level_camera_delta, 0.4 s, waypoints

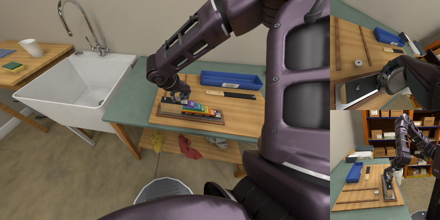R 58 347 337, 0 100 0, 86 0 50, 23, tips 12 20 105, 20 56 106, 5 55 105, -8 34 55, -18 33 49. Base. Camera 1305, 0 79 62, 100 0 0

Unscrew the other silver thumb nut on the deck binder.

R500499500500411501482t501510498i499497499m500494498r500500497l501501497 B500500500
